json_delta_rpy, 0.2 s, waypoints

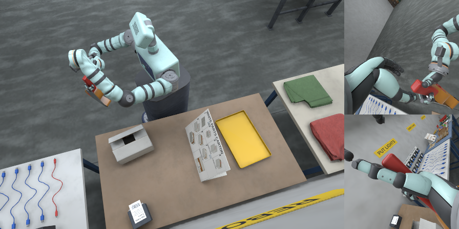R 461 34 487, 2 100 4, 99 -2 -11, 18, tips 96 0 55, 16 30 60, 5 31 56. L 461 -22 605, 0 0 -100, -42 91 0, 56, tips 13 -5 105, 17 -74 105, 4 -73 105. Base. Camera 420 828 1480, -23 -37 -90, -83 56 -2

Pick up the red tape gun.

{"right": {"position": {"x": -0.3, "y": 0.1, "z": 0.5}, "rotation": {"roll": -0.5, "pitch": -0.1, "yaw": 0.0}, "grip": 0.12, "thumb": {"thumb_x": -10.6, "thumb_y": 10.4, "thumb_z": 17.8}, "index": {"index_x": 0.0, "index_y": -0.3, "index_z": -0.3}, "middle": {"middle_x": -0.2, "middle_y": 4.0, "middle_z": -3.0}}, "left": {"position": {"x": -0.1, "y": 0.0, "z": 0.1}, "thumb": {"thumb_x": 0.0, "thumb_y": 0.2, "thumb_z": 0.0}, "index": {"index_x": 0.0, "index_y": -0.2, "index_z": 0.0}, "middle": {"middle_x": 0.6, "middle_y": -0.5, "middle_z": -0.1}}, "base": {"forward": 0.0, "left": 0.2, "turn_left": 0.0}}
